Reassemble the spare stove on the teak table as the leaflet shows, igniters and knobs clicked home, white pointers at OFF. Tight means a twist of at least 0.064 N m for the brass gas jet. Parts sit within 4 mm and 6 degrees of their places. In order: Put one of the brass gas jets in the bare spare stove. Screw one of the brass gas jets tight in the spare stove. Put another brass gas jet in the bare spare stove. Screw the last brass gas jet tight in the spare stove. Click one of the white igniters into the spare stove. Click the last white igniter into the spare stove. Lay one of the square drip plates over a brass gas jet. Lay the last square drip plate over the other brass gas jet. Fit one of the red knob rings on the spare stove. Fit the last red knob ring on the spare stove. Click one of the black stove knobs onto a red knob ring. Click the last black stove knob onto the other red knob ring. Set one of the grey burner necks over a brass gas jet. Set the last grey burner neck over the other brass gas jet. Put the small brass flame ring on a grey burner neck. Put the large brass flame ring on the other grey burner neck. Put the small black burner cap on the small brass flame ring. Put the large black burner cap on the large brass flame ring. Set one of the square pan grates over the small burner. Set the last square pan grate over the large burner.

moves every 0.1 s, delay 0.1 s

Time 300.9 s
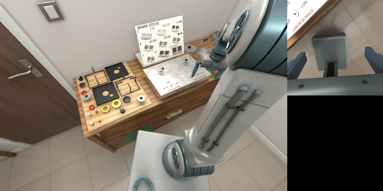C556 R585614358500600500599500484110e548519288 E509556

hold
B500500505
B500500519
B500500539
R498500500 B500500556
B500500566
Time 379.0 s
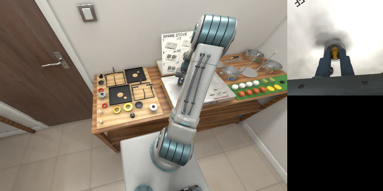C554 R572660394499600501404499527015e552540334 E486554

hold
hold
R500498498e495500501
R500497498e493500501
hold
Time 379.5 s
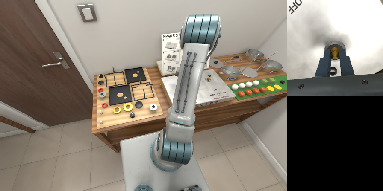C554 R572660394500600501407500536015e544540337 E486554

hold
R500499499500500500500
hold
hold
hold
R500500500500500500500
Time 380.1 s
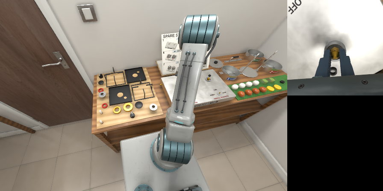C554 R572660395500600501407499537015e543540337 E486554

hold
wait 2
R500500500500500500511
hold
R500500500500499500500
R500499499499484500500e499500500
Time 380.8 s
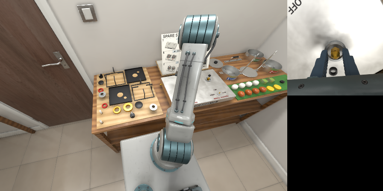C554 R572660395500600501407499537026e543541337 E486554

R500498498499462500500
R500498499500447500500
R500499499500443500500
R500500500500442500500
R499500500500442500500
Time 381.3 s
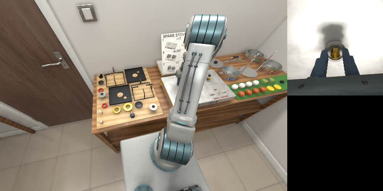C554 R572659394500600500407500462026e547540336 E486554

R500500500501442500500
R500500500500442500500
R500501500500442500500e521501494
R500501500500442500500
R500500500500442500500
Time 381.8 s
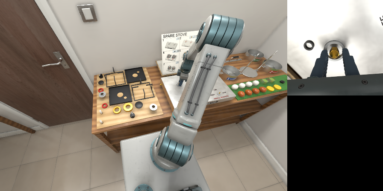C554 R572659394500600500487500401026e556540333 E486554

R499500500500442500500
R499500501500443500500
R500501500500443500500e522505493
R500501500501442500500
R500500500501442500500
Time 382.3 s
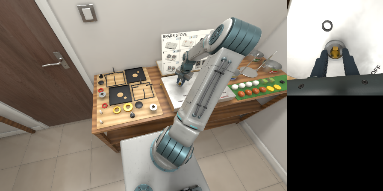C554 R572660394500600500579500439026e566542329 E486554

R500500500500442500500
R500500500500442499500
R500501500500443499500e521509493
R500500500500443500500
R500500500500442500500
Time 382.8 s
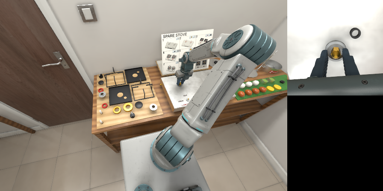C554 R572660394500600500593500538026e576545326 E486554

R500500500501442500500
R499501499501442500500
R500501500500442499500e521514494
R500500500500442499500
R500500500500443500500
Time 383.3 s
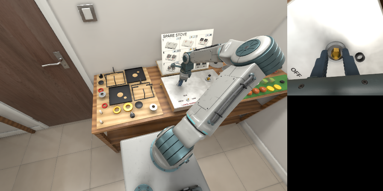C554 R572660394500600500513500599026e587551323 E486554

R500500500501443500500
R500501501501442500500e519517495
R500501500501442499500
R500501500500442499500
R499500500500457500500e513514497
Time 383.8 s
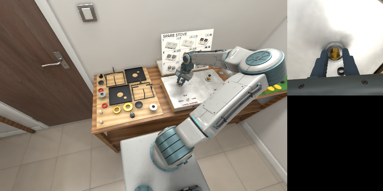C554 R572660394500600501421500561026e596559320 E486554

R500500500500479500500
hold
hold
R499500500500501500474
R500500500
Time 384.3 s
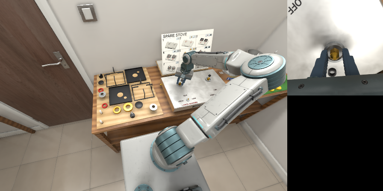C554 R572660394500600500407500536026e600563319 E486554

hold
hold
hold
R499500500500514500500
R499500500500537501500
R499500500500553501500e487486503
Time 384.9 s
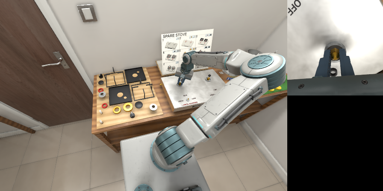C554 R572660394500600500410500543015e599562320 E486554

R500500500500557501500
R500500500500558501500
R500501500499558501500
R500501499499558501500e483487505
R500501499499558501500
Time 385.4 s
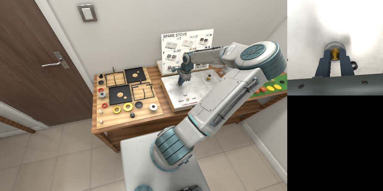C554 R572660394500600501487499599015e590554322 E486554

R500501499499558500500
R500501499499558500500e481488506
R500501498499558501500
R500501498499558501500
R500501498499548501500
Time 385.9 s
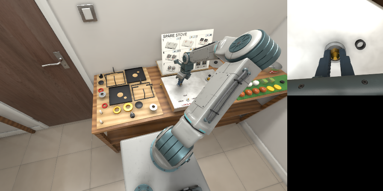C554 R572660395500600501580499561015e580547325 E486554

R499501498499533500500
R499501498499523501500
R499501498499519501500
R499501498499518500500e497500502
R499501498499519500500
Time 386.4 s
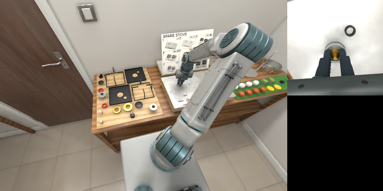C554 R572660395500600501600500504015e573544327 E486554

R499501497499529501500
R499501497499543501500
R499501497499553501500
R499501497499557501500
R499501497499558502500e484497507
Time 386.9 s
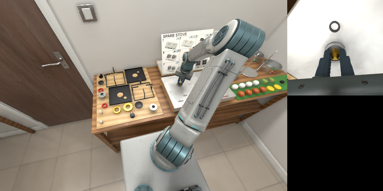C554 R572660395501600501582500443015e567542329 E486554

R499501498499558502500
R499502498499558501500
R499502498499558501500
R499502498499548501500e487500505
R499501498499533501500
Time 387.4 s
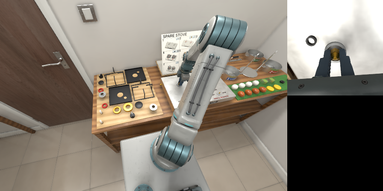C554 R572660394500600501492501400015e557540333 E486554

R499501499500523501500
R499501499499519500500
R499501499499518500500
R499502499500519500500
R499502499500529501500
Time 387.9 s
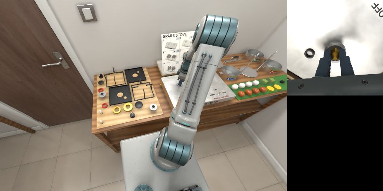C554 R572660394500600500447500415015e553540334 E486554

R499502499500543501500e489501505
R499502499499554500500
R499502499499557500500
R500502499500558500500
R500502499500558500500
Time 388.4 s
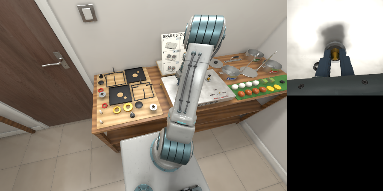C554 R572660394500600501403500477015e546541337 E486554

R500502499500544500500e477506509
R501502499500521500500
hold
hold
R501500500500500500500
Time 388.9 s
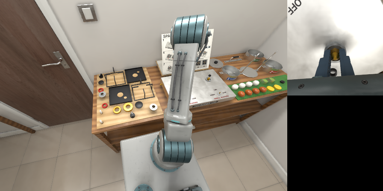C554 R572660394500600501407500537015e538542340 E486554

hold
hold
hold
R500500500500500500500
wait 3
R500500500500500500511
hold
R500500500500499500500
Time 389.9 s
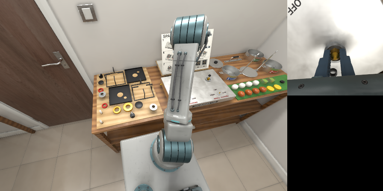C554 R572660394500600501407500537026e537542340 E486554

R500501499500483500500e499501501
R501501499499462500500
R500501500499450500500
R500500500500446500500
R500500500500446500500
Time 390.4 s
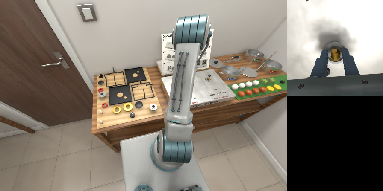C554 R572660394500600500400500493026e540542339 E486554

R500500500500446500500
R499500501500446500500
R499500500500446500500
R499499500500446500500
R500499500500446500500e521500493
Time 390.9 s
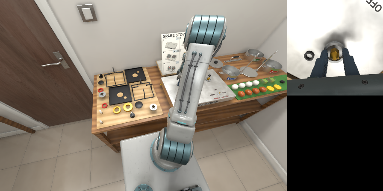C554 R572660394500600500450500413026e548540336 E486554

R500500501500445500500
R500500501500446500500
R499500501500446500500
R499500500500446500500
R500500500500446500500
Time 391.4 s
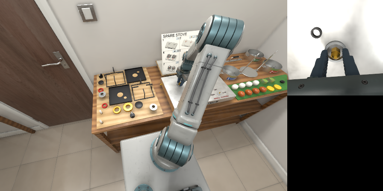C554 R572660395500600500544500410026e558541333 E486554

R500500500500446500500
R500500500500446500500
R500500500500446500500e521505493
R500500500500446500500
R500499500500446500500
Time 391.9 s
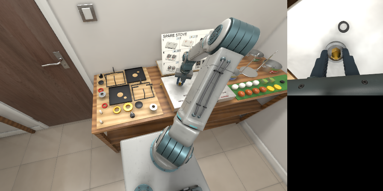C554 R572660395500600500599500487026e567542330 E486554

R499500500500446500500
R499500500501446500500
R500500500501446500500e521508493
R500500500500446499500
R500500500500446499500
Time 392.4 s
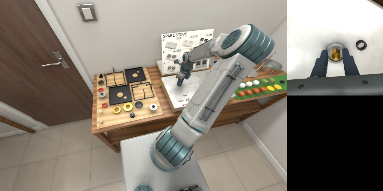C554 R571660395499600500566500575026e577546326 E486554

R499500500500446500500
R500500500501446500500e521512493
R501500500501446500500
R500500500500446499500
R499500500500446499500
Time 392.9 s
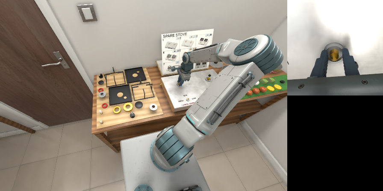C554 R572660395500600500474500597026e587551323 E486554

R499500500501445500500
R501500500501446500500e520516494
R500500500500462500500
R500500500500483500500
R500500500500496500500
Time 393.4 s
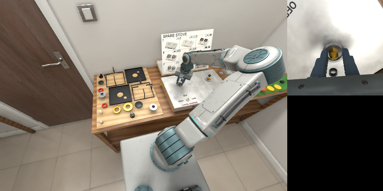C554 R571660395500600500408500539026e595558321 E486554

hold
R500500500500500500474
hold
hold
hold
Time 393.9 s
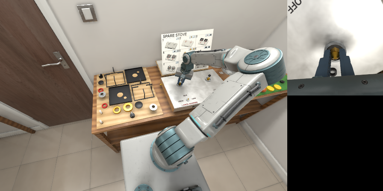C554 R572661394500600500407500536015e595559321 E486554

R498500500500501500500
R498500500500517501500
R497500501500539501500
R497500501500553501500
R497500500500557501500e483487505
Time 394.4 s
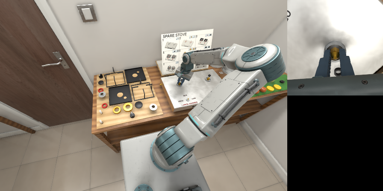C554 R572661395500600500425500566015e593556322 E486554

R497500500500558501500
R497500500500558501500
R497500501500548501500
R497500501500533501500
R497500501500523501500
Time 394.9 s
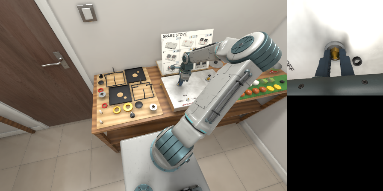C554 R572660394501600500509500600015e583549324 E486554

R497500501500520501500
R497500501500519501500
R497500501500520501500
R497500501500530502500e494497502
R497500501500545502500
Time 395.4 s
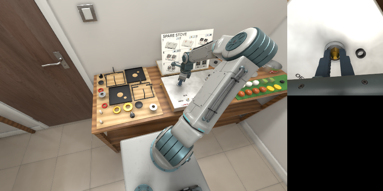C554 R572660394501600500545500589015e579547326 E486554

R497501501500555501500
R497501501500558501500
R498501501500547501500
R498501501500532501500e492497503
R498501501500523501500
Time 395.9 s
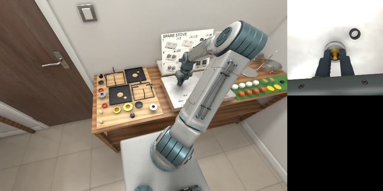C554 R572660394500600500597500523015e571543329 E486554

R498501501500520501500
R498501501500520500500
R498501501500520501500
R498501501500530501500
R498501501500545501500
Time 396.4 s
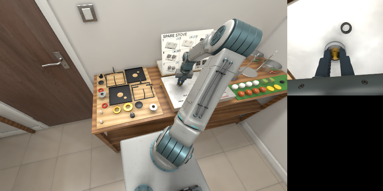C554 R572661394500600500599500486015e567543330 E486554

R498501501500555501500e484497505
R498501500500558500500
R498501500500558500500
R498501500500559501500
R499501500500559501500
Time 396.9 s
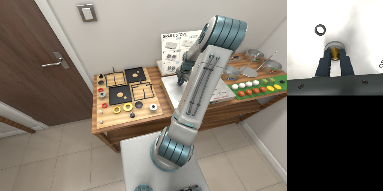C554 R572660394500600500543500410015e558541333 E486554

R499501500500558501500e484500506
R499501500500558500500
R499501500500558500500
R499501500500547500500
R499501500500532500500
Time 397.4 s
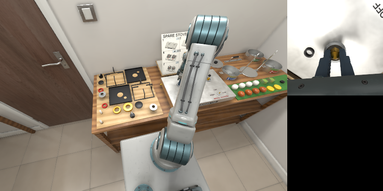C554 R572660395500600500445500416015e549541336 E486554

R499501500500523500500
R499501500500520500500
R499501500500519501500e498501501
R499501499500519501500
R499501499500521500500
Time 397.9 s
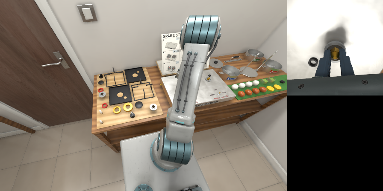C554 R572660395500600500417500445015e544541338 E486554

R499501499500524500500
R499501499500526500500
R499501499500527500500
R499501499500527500500
R499501499500527500500
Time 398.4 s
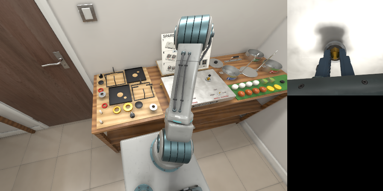C554 R572660395500600500401500487015e540542339 E486554

R499501499500527500500
R499501499500526500500
R500500500500494500500
hold
hold
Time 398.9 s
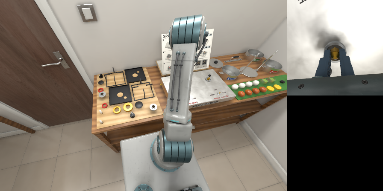C554 R572660395500600500400500507015e537542340 E486554

hold
hold
R500500500500506500500
R500500500500510500500
R500500500500508500500
hold
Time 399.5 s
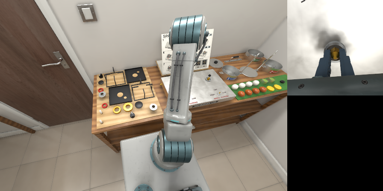C554 R572660395500600500401500513015e537542340 E486554

hold
R500500500500505500500
R500500500500509500500
R500500500500507500500
hold
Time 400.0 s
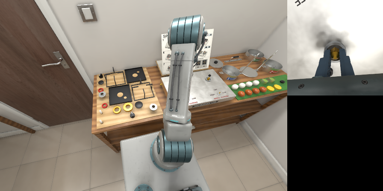C554 R572660395500600500402500521015e536543341 E486554

hold
R500500500500500500511
hold
hold
hold
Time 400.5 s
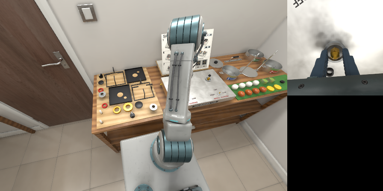C554 R572660395500600500403500523026e535543341 E486554

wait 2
R498482499
R494467498500498500500
R479468492500487500500
R463481486499474500500
R452492482499466500500
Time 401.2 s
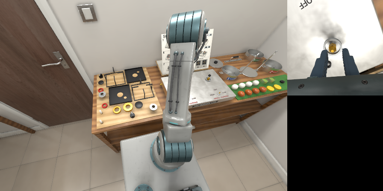C554 R568651393500600500401500516026e533537335 E486554

R448498480499464500500e490484477
R446502480499463500500e490487480
R446503480498463500500e489489482
R446502479498463500500
R446502480499463500500
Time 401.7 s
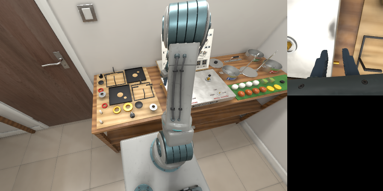C554 R541650383501600499411500453026e526529323 E486554

R446502480499463499500
R446502480499463499500
R446502480499463499500
R447502480500463500500
R446502480500464500500
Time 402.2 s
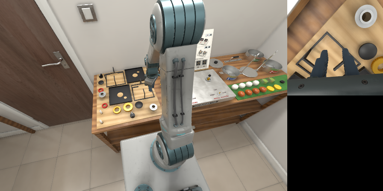C554 R513651373504600498460500408026e519526316 E486554

R446502480499464499500
R446502480500463499500
R446502480500463499500
R446502480500463500500
R446502481500463500500
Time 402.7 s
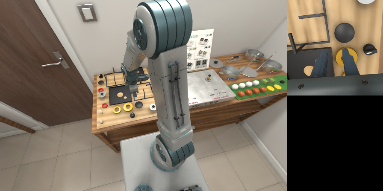C554 R485652362506600502526500404026e511526312 E486554

R446502481500463499500e485506502
R446502480501464499500e483507503
R446503480501464500500
R445502480501463500500
R446502480501463500500
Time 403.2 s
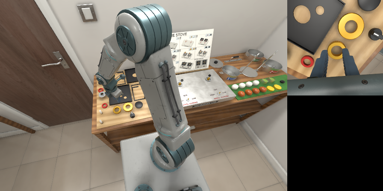C554 R457653352505600507581500441026e501529313 E486554

R446503480501464500500
R452507482501467500500
R460512485501472500500
R476518491500483501500
R490520496
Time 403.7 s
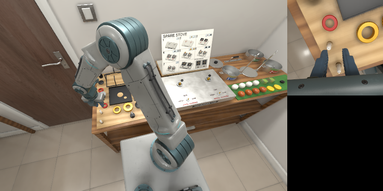C554 R431656343501599510600500499026e490536315 E486554

R499513500
hold
hold
R500500500
hold
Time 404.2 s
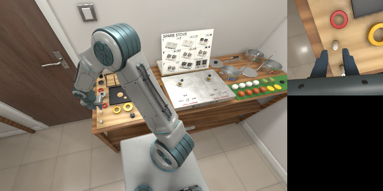C554 R428661342499600510600500504026e486539317 E486554

R500500500
R500501500
R501510501
R501519502
R501523502500500499500
R500521501
